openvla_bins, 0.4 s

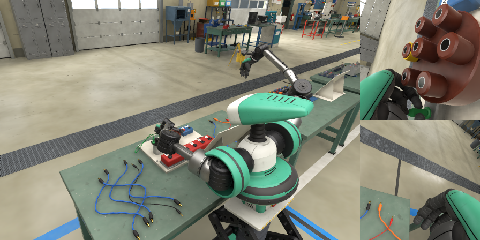R 429 -298 1518, -5 87 49, -28 -48 83, 27, tips 15 26 124, 21 68 126, 4 68 125, -12 69 122, -28 71 109. L -142 127 1555, -42 78 46, 3 52 -85, 1, tips 16 -35 106, 19 -57 109, 6 -45 63, -10 -43 56, -22 -42 51. Base. Camera 917, 4 -88 -48

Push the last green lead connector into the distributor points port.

128 128 128 128 128 128 74 128 128 128 128 128 128 128 128 128 128 128 128 128 128 128 128 130 129 128 130 128 0 128 128 128 128 128 128 128 128 128 128 128 128 128 128 128 128 128 128
